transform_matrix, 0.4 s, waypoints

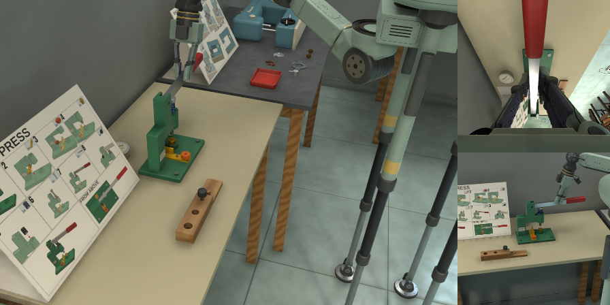R 738 165 210, 0 30 -96, -100 0 0, 16. Base. Camera 299 1324 788, 20 -80 -57, -96 -27 4
matrix: -0.003 -1.000 0.000 0.738 -0.955 0.003 0.295 0.165 -0.295 0.001 -0.955 0.210; gripper: 0.016
base: 0.000 0.000 0.000

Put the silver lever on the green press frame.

matrix: 0.000 -1.000 -0.002 0.738 -0.954 -0.001 0.300 0.165 -0.300 0.001 -0.954 0.213; gripper: 0.000
